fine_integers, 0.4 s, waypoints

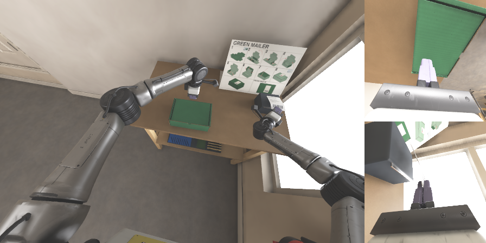R 680 -428 120, 82 -57 0, 0 -1 100, 0. L 651 40 162, 0 0 -100, -100 -3 0, 0. Base. Head 12 63. Camera 222 13 691, 45 9 -89, 20 -98 0
68018,-42828,12032,14408,7514,7615,32,65058,4008,16158,22493,-21918,2,0,0,0,0,2015,10984

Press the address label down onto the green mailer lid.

64255,-29173,12385,14530,7841,7329,0,64998,3804,16161,22397,-22016,2,45,-10,-4,0,2017,10972
